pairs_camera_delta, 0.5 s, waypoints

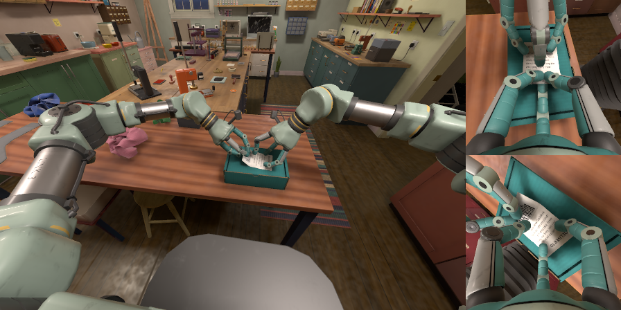R 109 3 553, -49 58 65, 86 45 25, 46, tips 0 -32 147, 26 14 146, -27 15 147. L 44 -8 553, 73 62 27, 9 31 -95, 1, tips 0 9 146, 8 -2 146, -7 -6 147. Base. Camera 469, 0 -73 -68

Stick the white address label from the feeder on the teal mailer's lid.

R: position x=+0 y=+4 z=+2 rotation rx=-0.4 ry=-0.1 rz=+0.0 grip=+6 thumb thumb_x=+0 thumb_y=+0 thumb_z=+0 index index_x=+4 index_y=+8 index_z=+2 middle middle_x=+0 middle_y=+1 middle_z=+1 | L: position x=+2 y=-6 z=-7 grip=+40 thumb thumb_x=+0 thumb_y=+18 thumb_z=+1 index index_x=+16 index_y=-11 index_z=+1 middle middle_x=-23 middle_y=-12 middle_z=-2 | base forward=+0 left=+0 turn_left=+0.0
